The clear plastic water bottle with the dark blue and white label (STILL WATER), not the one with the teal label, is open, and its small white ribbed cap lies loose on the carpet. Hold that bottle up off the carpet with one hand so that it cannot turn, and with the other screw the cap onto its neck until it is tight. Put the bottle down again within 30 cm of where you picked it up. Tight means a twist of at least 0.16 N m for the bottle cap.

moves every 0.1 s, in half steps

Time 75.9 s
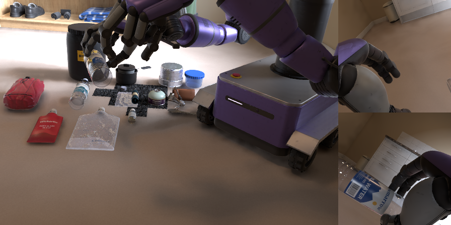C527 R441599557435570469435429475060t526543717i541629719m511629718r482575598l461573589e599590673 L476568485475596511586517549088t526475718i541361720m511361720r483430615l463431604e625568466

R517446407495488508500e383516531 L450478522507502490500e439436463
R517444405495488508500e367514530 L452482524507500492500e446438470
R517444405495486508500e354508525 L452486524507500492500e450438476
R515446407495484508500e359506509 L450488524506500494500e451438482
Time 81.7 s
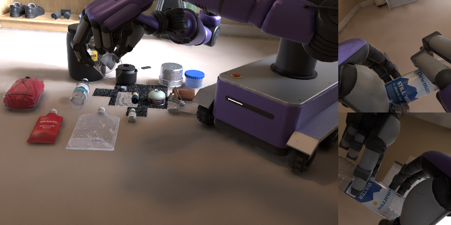C527 R447579521434562458446421470078t526530717i541635719m511635719r483572606l462570597e559594672 L456578497488597519587502549060t526461717i541374719m511373718r482425598l461427589e603533448

R510490507r499501506l501498507
R521478518r500500504l500500503
R532466532l501500502
R533462545l501500501
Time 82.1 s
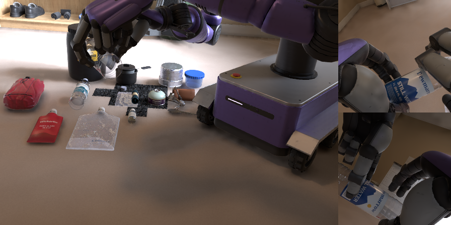C527 R452574526434562458446421470077t526530718i541634719m511634719r483571615l463569604e561593675 L456578497488597519587502549060t526461717i541374719m511373718r482425598l461427589e603533448

R522470558500502498500r500499501e500486548
R505486571502502496500
R486504581505502492500 L505496484500500502500
R471520590505504490500 L516490453501500508500
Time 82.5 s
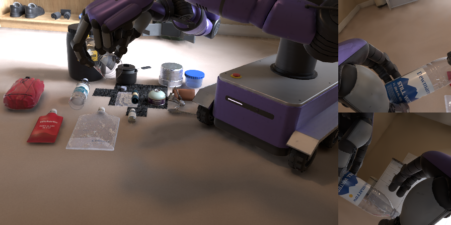C527 R452572541436565459443424469077t526530718i541634719m511634719r483570615l463568604e561588690 L457578495487597518587503549060t527461717i541374719m511373718r482425598l461427589e604533447

R469532594505504488500e480464579 L521486429503502512500
R477538595507506488500e486460577 L524488424505502514500
R485544597509508489500 L526496428507502517500
R497544596509508487500 L529504430506502521500
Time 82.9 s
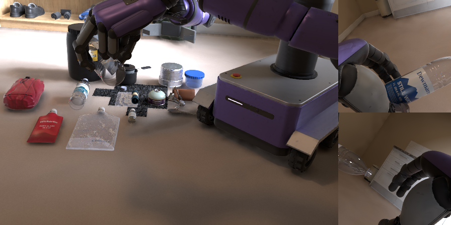C527 R448581562442572462435431467077t526530718i541634719m511634719r483570615l463568604e560578710 L461576479475595521587512548060t526461717i541374719m511373718r482425598l461427589e618538436

R503550596511508485500 L531518434506502525500e597550461
R503552596511510485500 L533532438508502529500e609558470
R503552596511510487500 L533538440508502533500e616566483
R503550596511510485500 L532540442509504537500
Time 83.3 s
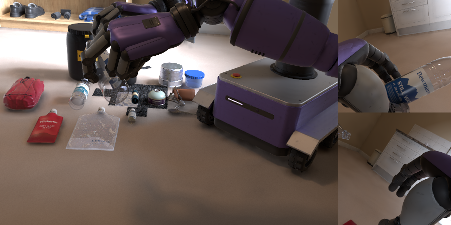C527 R449591580449580468428440466077t526530718i541634719m511634719r483570615l463568604e564565727 L466581468459588525585527546060t526461717i541374719m511373718r482425598l461427589e640549429

R503552596511508485500e500448554 L534542442509504537500
R503550596511508485500e496444552 L535544440509502537500
R503552596511508485500e497446546 L534546442509502537500
R503552596513510485500e495450540 L532546442509502537500
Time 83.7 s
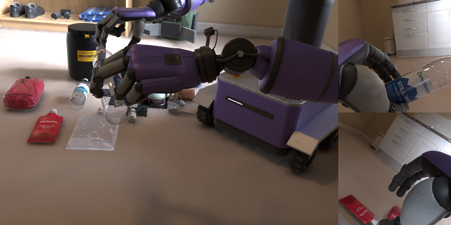C527 R451604603459588475419453465077t526530718i541634719m511634719r483570615l463568604e567550741 L472590454437571532576548544060t526461717i541374719m511373718r482424598l461427589e662560429

R503554598513508485500e493448538 L533548440509500537500
R503552596511508485500e491446537 L532544442509500537500
R503552596511508485500e485446533 L532548442509500535500
R503552596511508487500e484448529 L528546442509500535500
